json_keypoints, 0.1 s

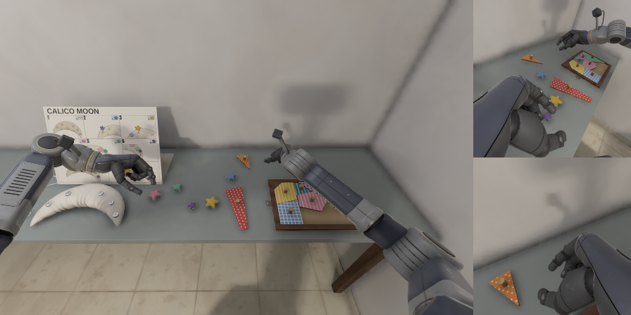R 689 -132 857, 46 53 -72, 76 -65 0, 18, tips 15 24 124, 15 70 126, 6 44 74, -10 40 66, -21 39 59. L 481 262 931, -47 -62 -63, -80 60 0, 17, tips 15 -24 124, 15 -69 125, 6 -44 74, -10 -40 66, -22 -39 59. Base. Head 0 41. Camera 118 1 1360, 75 0 -66, 0 -100 0
{"right": {"points": [633.7, -195.3, 942.7, 674.3, -119.9, 856.5, 702.8, -144.6, 856.6], "thumb": [15.0, 23.9, 124.5], "index": [15.0, 69.5, 125.8], "middle": [6.2, 43.8, 73.9], "ring": [-9.9, 40.1, 66.0], "little": [-21.3, 39.1, 59.2]}, "left": {"points": [537.4, 336.2, 1007.1, 466.4, 273.3, 931.2, 495.9, 251.0, 931.1], "thumb": [15.0, -24.4, 124.4], "index": [15.2, -68.8, 125.5], "middle": [6.5, -43.9, 73.8], "ring": [-9.6, -39.8, 66.1], "little": [-21.6, -39.1, 59.0]}, "base": [0.0, 0.0, 0.000], "head": [0.000, 0.721]}

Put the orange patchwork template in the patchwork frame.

{"right": {"points": [645.8, -169.4, 937.0, 696.2, -100.3, 850.7, 721.3, -129.1, 850.8], "thumb": [15.2, 23.3, 124.5], "index": [14.8, 69.7, 125.7], "middle": [6.2, 43.7, 73.4], "ring": [-10.0, 40.1, 66.1], "little": [-21.0, 39.1, 58.8]}, "left": {"points": [537.4, 336.2, 1007.0, 466.5, 273.2, 931.1, 495.8, 251.1, 931.1], "thumb": [15.1, -24.2, 124.4], "index": [15.1, -68.9, 125.5], "middle": [6.4, -43.8, 73.5], "ring": [-9.6, -39.9, 66.2], "little": [-21.4, -39.1, 59.0]}, "base": [0.1, 0.0, 0.000], "head": [-0.002, 0.720]}
